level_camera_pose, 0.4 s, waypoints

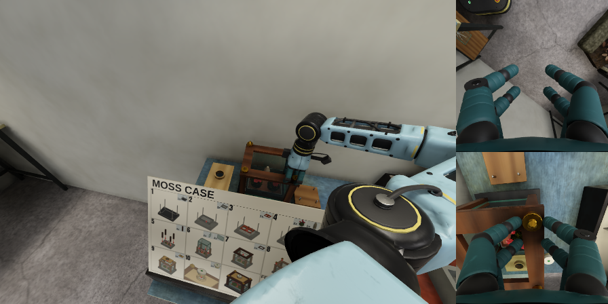R 232 498 385, 0 100 0, -28 0 -96, 28, tips 19 -22 131, 19 22 131, -19 22 131, -19 -22 131. L -552 402 -22, 0 100 0, -84 0 -55, 36, tips 19 26 131, 19 -26 131, -19 -26 131, -19 26 131. Base. Head -39 44. Camera 699, 0 70 72, 100 0 0
R558624346500600500472500404028t500500500i500500500m500500500r500500500 L362600245500600500416500445036t500500500i500500500m500500500r500500500 B500500500 E500500

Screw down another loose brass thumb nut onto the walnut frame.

R559624342500600500559500420027r500501500
